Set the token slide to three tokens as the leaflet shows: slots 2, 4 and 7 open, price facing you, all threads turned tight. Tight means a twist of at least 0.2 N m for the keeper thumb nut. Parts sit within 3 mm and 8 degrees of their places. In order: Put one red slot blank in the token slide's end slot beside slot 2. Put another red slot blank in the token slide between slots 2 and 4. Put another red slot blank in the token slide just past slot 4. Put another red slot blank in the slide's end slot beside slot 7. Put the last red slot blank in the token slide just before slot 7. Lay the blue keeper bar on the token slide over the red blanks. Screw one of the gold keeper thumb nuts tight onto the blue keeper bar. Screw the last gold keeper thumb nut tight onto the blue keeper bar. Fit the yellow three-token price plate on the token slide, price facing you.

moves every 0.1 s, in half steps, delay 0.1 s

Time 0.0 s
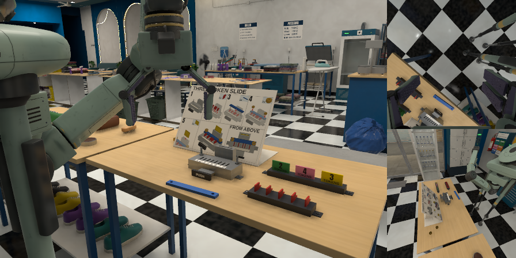C514 R488525373502600495400501490120e462510450

hold
B505499500
B517495500
B534491500
B546488501
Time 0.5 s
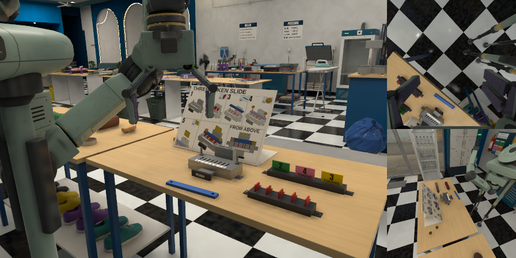C514 R490525376502600495400502491120e464510452

B551487501
B546488501
B534491500
B518495500
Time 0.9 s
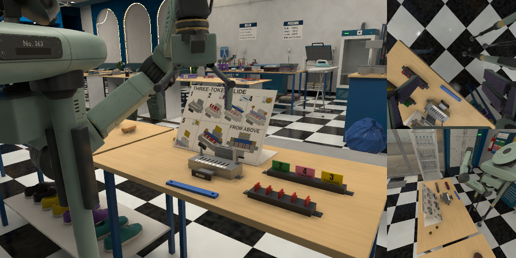C514 R500526395502600494400501490120e473510470

hold
hold
hold
hold
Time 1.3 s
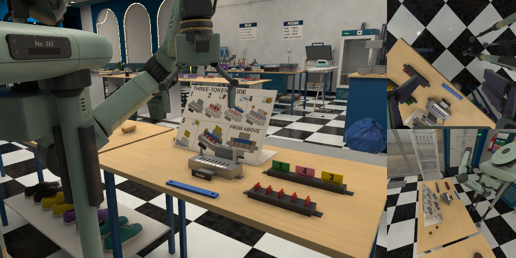C514 R501525396502600494400501490120e476510474

hold
hold
R507506507498492500496
R514514515496480500490
R520522522494470499500
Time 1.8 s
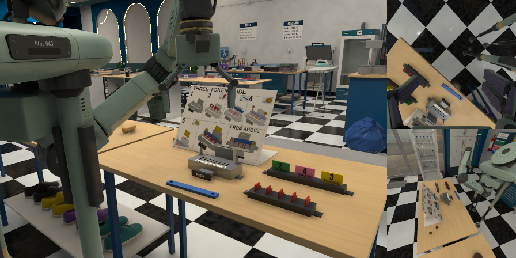C514 R502526397502600494401501489120e475511474

R523524526492466497486
R525526528492464497500
R527526529492462497490
R527528527494462497500
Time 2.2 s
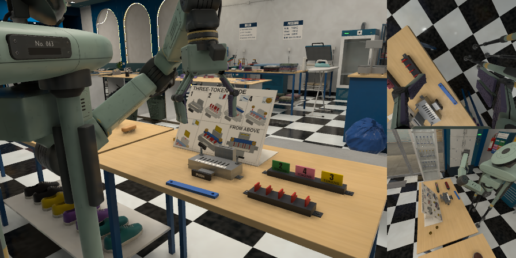C514 R507531402505599490406501465102e471513481

R525526528494462497490
R525528530493462495500
R525526530491464495489
R527526527493464495500
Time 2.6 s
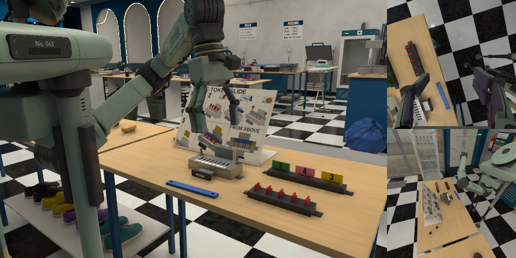C514 R512536408511599487420501441089e466515488

R527526529493462495490e480512524
R525526530495462492500
R527528529495462492490
R527528529495462492500
